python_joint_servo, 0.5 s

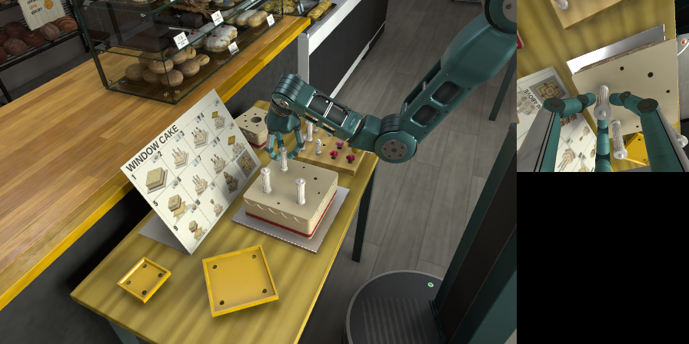R joints 16 18 99 -33 -93 -130, 475 -174 126, 1 1 -100, -26 97 0, 25, tips 0 -21 152, 17 10 152, -18 10 152. Torso joints 749. Base. Camera 442 666 782, 10 -75 -65, -100 -7 -7
arm.servo_j([0.278, 0.320, 1.730, -0.577, -1.625, -2.266])
arm.gripper.move(0.025)
arm.move_thumb(0.000, -0.021, 0.152)
arm.move_index(0.017, 0.010, 0.152)
arm.move_middle(-0.018, 0.010, 0.152)
torso.move(0.749)
base.move(0.000, 0.000, 0.000)

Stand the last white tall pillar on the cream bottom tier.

arm.servo_j([0.278, 0.335, 1.761, -0.579, -1.663, -2.291])
arm.gripper.move(0.031)
arm.move_thumb(0.000, -0.023, 0.152)
arm.move_index(0.021, 0.012, 0.152)
arm.move_middle(-0.021, 0.012, 0.152)
